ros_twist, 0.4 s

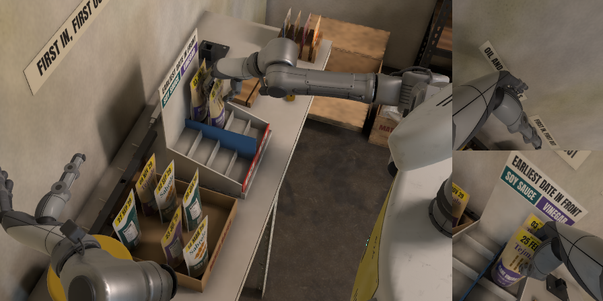R 584 -532 188, 26 2 -97, 96 6 26, 28, tips 15 29 134, 25 73 135, 7 73 135, -11 73 131. L 620 91 640, 43 -90 2, -88 -42 24, 104, tips 9 10 133, 25 -112 135, 7 -113 135, -11 -113 131. Base. Camera 199 435 1294, 21 -57 -79, -94 -35 0

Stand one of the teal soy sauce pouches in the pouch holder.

right_twist: {linear: {x: -0.001, y: 0.001, z: 0.056}, angular: {x: 0.00, y: 0.00, z: 0.00}}
right_gripper: {position: 0.039}
right_thumb: {thumb_x: -0.001, thumb_y: -0.016, thumb_z: 0.000}
right_index: {index_x: 0.000, index_y: 0.018, index_z: 0.000}
right_middle: {middle_x: 0.000, middle_y: 0.017, middle_z: 0.000}
right_ring: {ring_x: -0.001, ring_y: 0.018, ring_z: -0.002}
left_twist: {linear: {x: 0.000, y: 0.000, z: 0.000}, angular: {x: 0.00, y: 0.00, z: 0.00}}
left_gripper: {position: 0.104}
left_thumb: {thumb_x: 0.000, thumb_y: 0.000, thumb_z: 0.000}
left_index: {index_x: 0.000, index_y: 0.000, index_z: 0.000}
left_middle: {middle_x: 0.000, middle_y: 0.000, middle_z: 0.000}
left_ring: {ring_x: 0.000, ring_y: 0.000, ring_z: 0.000}
cmd_vel: {linear: {x: 0.000, y: 0.000}, angular: {z: 0.000}}
